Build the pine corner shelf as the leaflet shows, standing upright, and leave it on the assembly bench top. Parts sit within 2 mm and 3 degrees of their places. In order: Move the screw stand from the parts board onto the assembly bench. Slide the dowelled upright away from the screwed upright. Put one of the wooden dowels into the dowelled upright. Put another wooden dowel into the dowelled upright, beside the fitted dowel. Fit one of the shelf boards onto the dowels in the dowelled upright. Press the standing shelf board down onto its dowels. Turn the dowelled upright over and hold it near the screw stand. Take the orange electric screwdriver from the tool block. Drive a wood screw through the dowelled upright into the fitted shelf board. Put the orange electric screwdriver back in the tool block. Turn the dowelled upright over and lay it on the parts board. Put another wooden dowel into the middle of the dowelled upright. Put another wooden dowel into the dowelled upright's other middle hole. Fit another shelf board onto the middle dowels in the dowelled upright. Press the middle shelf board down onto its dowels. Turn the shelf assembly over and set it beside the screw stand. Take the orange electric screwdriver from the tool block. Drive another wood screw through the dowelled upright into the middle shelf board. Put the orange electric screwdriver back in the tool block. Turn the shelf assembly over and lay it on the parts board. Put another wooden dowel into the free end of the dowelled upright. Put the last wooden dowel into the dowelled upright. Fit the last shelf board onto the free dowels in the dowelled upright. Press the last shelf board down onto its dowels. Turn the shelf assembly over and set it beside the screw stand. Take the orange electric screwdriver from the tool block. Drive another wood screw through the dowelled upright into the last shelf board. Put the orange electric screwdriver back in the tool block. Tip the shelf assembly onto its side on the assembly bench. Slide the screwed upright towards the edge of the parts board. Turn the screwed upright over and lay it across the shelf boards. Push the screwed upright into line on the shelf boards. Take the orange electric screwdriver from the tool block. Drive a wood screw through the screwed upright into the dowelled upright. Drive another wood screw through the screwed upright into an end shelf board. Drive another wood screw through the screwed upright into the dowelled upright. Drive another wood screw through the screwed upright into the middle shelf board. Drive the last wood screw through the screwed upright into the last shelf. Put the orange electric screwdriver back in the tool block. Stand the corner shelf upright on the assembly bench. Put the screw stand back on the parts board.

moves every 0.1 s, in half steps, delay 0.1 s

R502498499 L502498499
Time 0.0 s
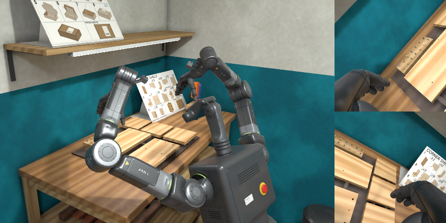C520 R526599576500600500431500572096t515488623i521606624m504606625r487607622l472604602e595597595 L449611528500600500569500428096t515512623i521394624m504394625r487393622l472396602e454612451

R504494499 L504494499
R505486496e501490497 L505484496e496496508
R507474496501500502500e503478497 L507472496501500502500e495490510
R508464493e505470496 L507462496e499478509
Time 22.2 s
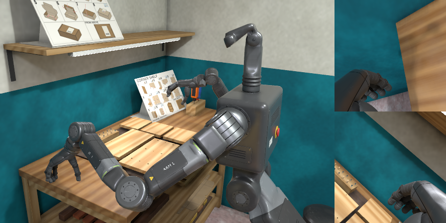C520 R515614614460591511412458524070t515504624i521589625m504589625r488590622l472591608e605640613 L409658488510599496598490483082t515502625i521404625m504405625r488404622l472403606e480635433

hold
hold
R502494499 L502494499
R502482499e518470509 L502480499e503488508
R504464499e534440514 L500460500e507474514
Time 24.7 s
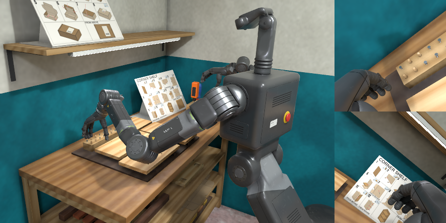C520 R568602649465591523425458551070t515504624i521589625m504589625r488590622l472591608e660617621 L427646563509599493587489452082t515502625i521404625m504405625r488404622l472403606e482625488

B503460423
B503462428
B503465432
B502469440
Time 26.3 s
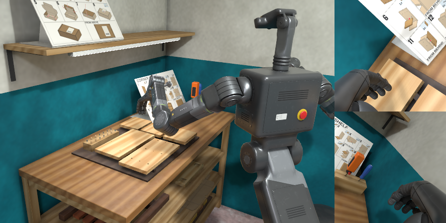C520 R641602666476591535449458575070t515504624i521589625m504589625r488590622l472591608e720617604 L478645638505599490563489423082t515502625i521404625m504405625r488404622l472403606e504625553

L480500484500496500500
L459500467503492501500
L440500453503490503500
L431502446503488503500
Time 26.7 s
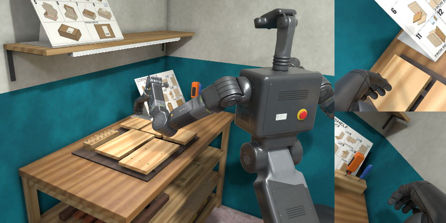C520 R641602666476591534449458575070t515504624i521589625m504589625r488590622l472591608e720617604 L473646634505600492566490426082t515502625i521404625m504405625r488404622l472403606e502626550

L422504438503486503500
L419504437503486503500
L420502439503486503500
L418502439503486503500
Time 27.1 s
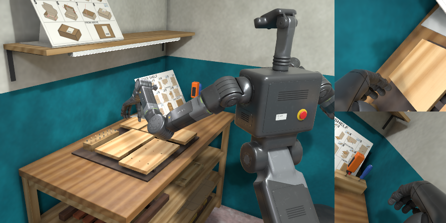C520 R641602666476591535449458575070t515504624i521589625m504589625r488590622l472591608e720617604 L456647622504600494573493432082t515502625i521404625m504405625r488404622l472403606e498625540

L417502437503486503500
L419502437503486503500
L419502437505486502500
L420502439503486503500
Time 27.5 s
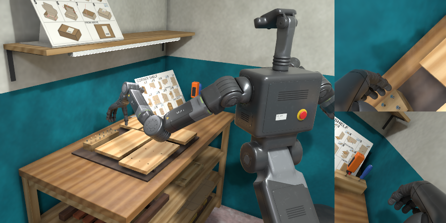C520 R640602666476591535449458575070t515504624i521589625m504589625r488590622l472591608e720617604 L439648609502600497580496440082t515502625i521404625m504405625r488404622l472403606e494623532

L428502444503486503500
L434500449503488503500
L448500459503490503500
L462500469501492504500
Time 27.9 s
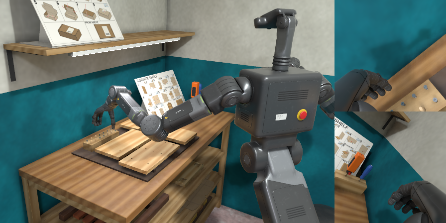C520 R640602666476591535449458575070t515504624i521589625m504589625r488590622l472591608e720617604 L423648598501600500585499447082t515502625i521404625m504405625r488404622l472403606e492620526

L480500484
hold
hold
hold
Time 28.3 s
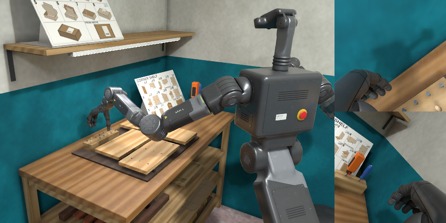C520 R640602666476591535449458575070t515504624i521589625m504589625r488590622l472591608e720617604 L419649595500600500586500450082t515502625i521404625m504405625r488404622l472403606e491619525

hold
hold
L503498501
hold
L503498501
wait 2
L503520501
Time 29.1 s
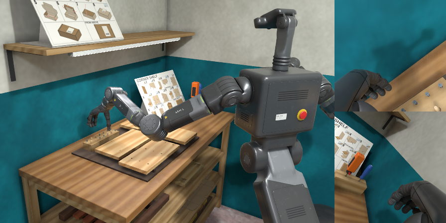C520 R640602666476591535449458575070t515504624i521589625m504589625r488590622l472591608e720617604 L420649595500600500586500449082t515502625i521404625m504405625r488404622l472403606e491619525

L501542502
L500558500
L500558500
L502554499
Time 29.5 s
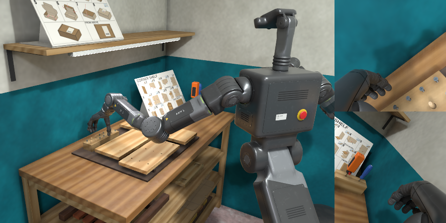C520 R640602666476591535449458575070t515504624i521589625m504589625r488590622l472591608e720617604 L419658595500600500586500449082t515502625i521404625m504405625r488404622l472403606e492622525

L502544499
L502526499
L502506499500500500500
hold
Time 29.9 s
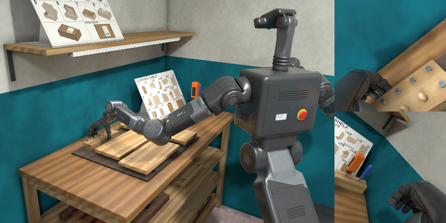C520 R640602666476591535449458575070t515504624i521589625m504589625r488590622l472591608e720617604 L420666595500600500586500449082t515502625i521404625m504405625r488404622l472403606e494624526

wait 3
Lt500496500i500505500m500505500r500505500l500504502
hold
Lt500496500i500505500m500505500r500505500
Lt500496500i500505500m500505500r500505500l501504501
Lt500496500i500505500m500505500r500505500
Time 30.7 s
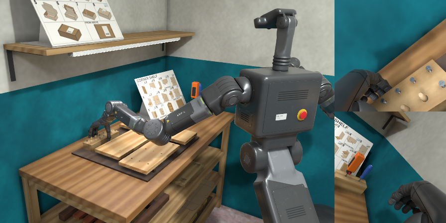C520 R640602666476591535449458575070t515504624i521589625m504589625r488590622l472591608e720617604 L420666595500600500586500449073t515498625i521409625m504410625r488409622l472407608e494624526

Lt500496500i500505500m500505500r500505500l500506501
Lt500496500i500505500m500505500r500505500l500507501
Lt500496500i500505500m500505500r500505500
Lt500496500i500505500m500505500r500505500l500505500
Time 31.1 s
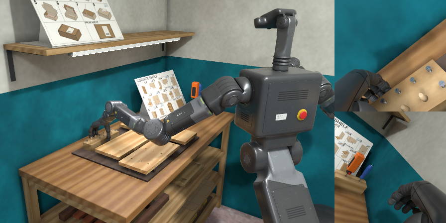C520 R640602666476591535449458575070t515504624i521589625m504589625r488590622l472591608e720617604 L420666595500600500586500449063t515493625i521415625m504416625r488415622l472414609e494624526

Lt500496500i501500500m500500499r500505500l500504500
Lt500499500i501500500m500501500r500506500l500504500
Lt501486499i500507499m500504499r500501500
Lt502472496i499515499m500508499r500504499l500501500
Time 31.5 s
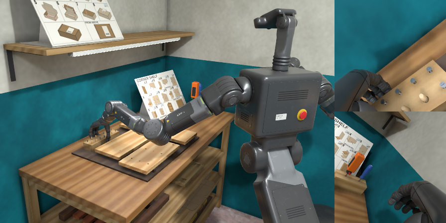C520 R640602666476591535449458575070t515504624i521589625m504589625r488590622l472591608e720617604 L420666595500600500586500449059t515491625i521418625m504418625r488419622l472419609e494624526

Lt502461491i499519497m500510498r500505499l500501500
hold
Lt502462490i500521496m500512497l500502500
Lr501506499
